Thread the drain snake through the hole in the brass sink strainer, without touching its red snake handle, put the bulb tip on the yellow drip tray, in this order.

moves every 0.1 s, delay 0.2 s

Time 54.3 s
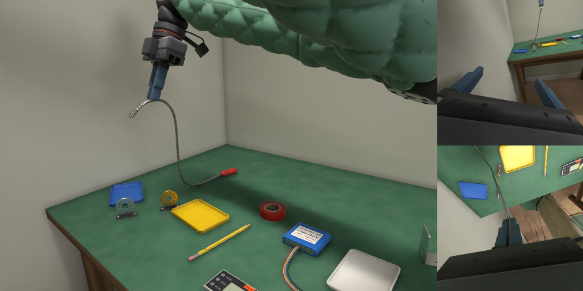C517 R462520411471593476564500423005e560500332 L331567339557507582572543446110e227523198

R471532511501487500500e479507528
R468538510501488500500e475515526
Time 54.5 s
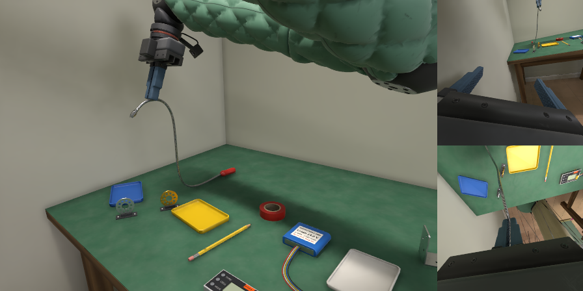C517 R460523414474592472572500431005e558498337 L331567339557507582572543446110e227523198

R468540508501490500500e472523523
R468540507501492500500
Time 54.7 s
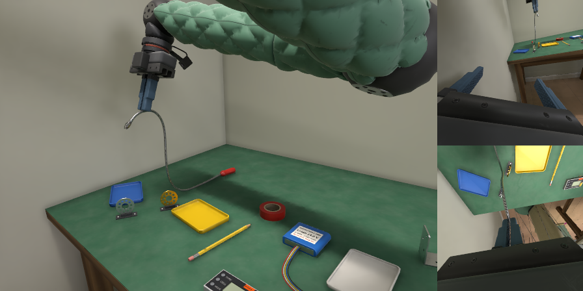C517 R454530417477593470579500438005e554499343 L331567339557507582572543446110e227523198

R467541507501492500500
R468541507500492500500
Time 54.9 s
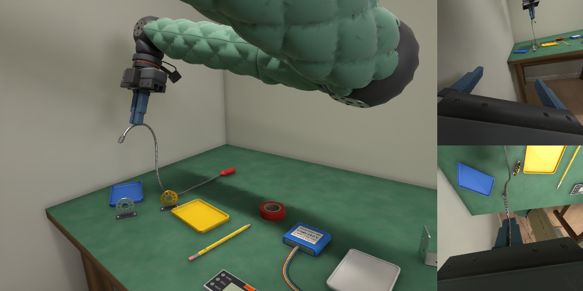C517 R447538419479593469583500444005e549503347 L331567339557507582572543446110e227523198

R469543508500492500500
R472544509501492500500
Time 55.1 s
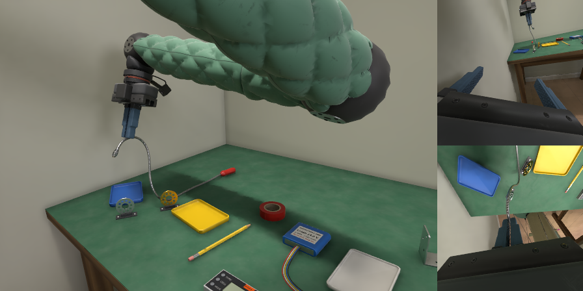C517 R440547421480593468586500449005e543509351 L331567339557507582572543446110e227523198

R475545510501492500500
R481545511501491500500
